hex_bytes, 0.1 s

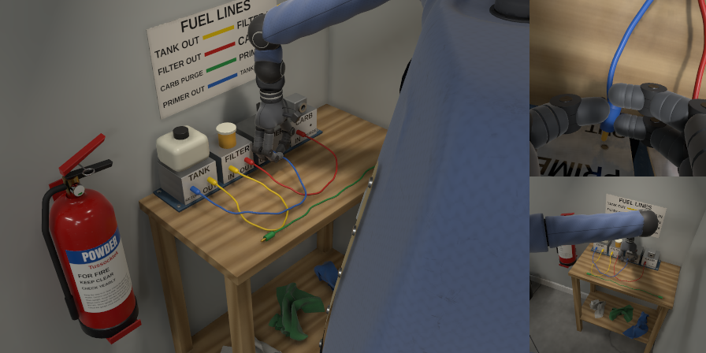R -3 873 1340, 3 100 -3, -61 -1 -79, 0, tips 0 -19 159, 15 1 160, -15 7 162. Base. Camera 919, -2 57 82, 100 4 0

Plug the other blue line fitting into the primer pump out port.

7E17F97F9800800800FFF800800800800800800800800800800800800
